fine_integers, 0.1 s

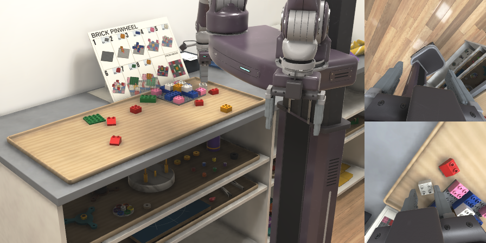R -91 -634 55, 0 -1 -100, 37 93 -1, 37. L 186 336 281, 1 1 -100, 71 -71 0, 94. Base. Camera 837 1161 742, -38 -83 -40, -91 42 -1
-9091,-63404,5528,5845,30817,-143,3743,18638,33566,28088,-28980,-12030,-175,9400,0,0,0

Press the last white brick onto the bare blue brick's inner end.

-8988,-63376,5461,5841,30814,-119,3743,18643,33595,28076,-28984,-12031,-158,9400,-15,-2,1
